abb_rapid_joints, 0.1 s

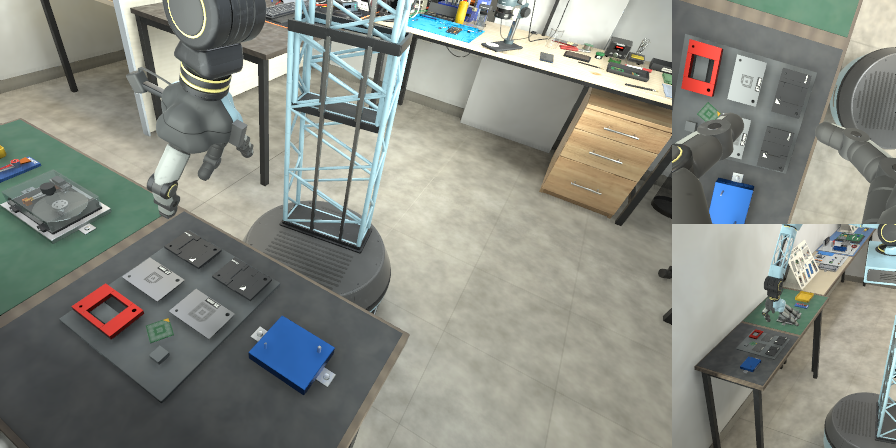R joints 22 79 36 102 85 -50 76, 645 8 183, 1 -27 -96, -100 -4 1, 70, tips 0 -52 176, 30 125 156, 0 41 171, -30 125 156. Torso joints 930. Camera 1052 369 572, -73 -21 -65, -36 93 11
MoveAbsJ [21.8,79.1,35.7,102.4,85.4,-50.0,76.2], vmax, fine, tool0;
g_MoveTo 69.9;
Set_thumb [0.0,-52.4,176.0];
Set_index [30.3,124.9,156.5];
Set_middle [0.0,40.8,170.9];
Set_ring [-30.3,124.9,156.5];
Set_torso [929.6];

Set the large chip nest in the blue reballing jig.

MoveAbsJ [27.6,84.3,35.3,99.8,83.5,-42.8,76.7], vmax, fine, tool0;
g_MoveTo 58.5;
Set_thumb [0.0,-41.4,166.0];
Set_index [30.3,124.9,156.4];
Set_middle [0.0,38.9,167.5];
Set_ring [-30.3,124.9,156.4];
Set_torso [931.9];
